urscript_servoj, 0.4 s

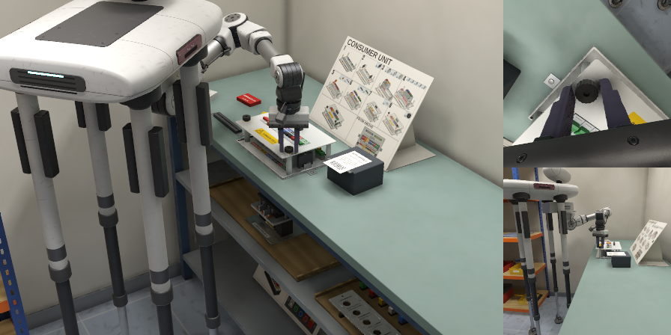R joints 10 104 84 131 76 86 23, 318 -349 92, 0 0 -100, -27 96 0, 31. Torso joints 613. Base. Camera -1425 -893 1077, 81 31 -50, 34 -94 -3
servoj([0.1802, 1.8082, 1.4577, 2.2807, 1.3194, 1.4985, 0.4050])
rq_move(183)
set_torso([0.613])
set_base([0.000, 0.000, 0.0000])

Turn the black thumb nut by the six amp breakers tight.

servoj([0.1682, 1.8915, 1.4923, 2.2814, 1.2766, 1.4145, -0.5415])
